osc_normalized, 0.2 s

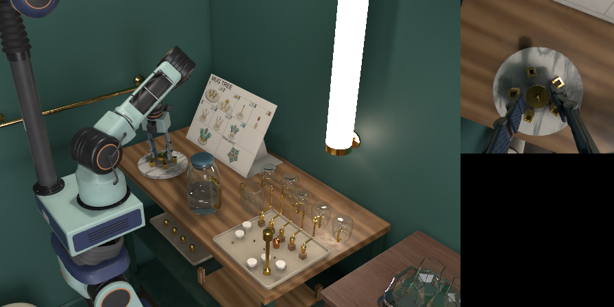R 431 400 862, 11 6 -99, 59 -81 1, 53. Base. Camera -392 -1197 1894, 51 70 -51, 80 -59 -2

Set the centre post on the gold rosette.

[0.000, 0.000, 0.021, 0.000, 0.000, 0.000, 0.24, 0.000, 0.000, 0.000]
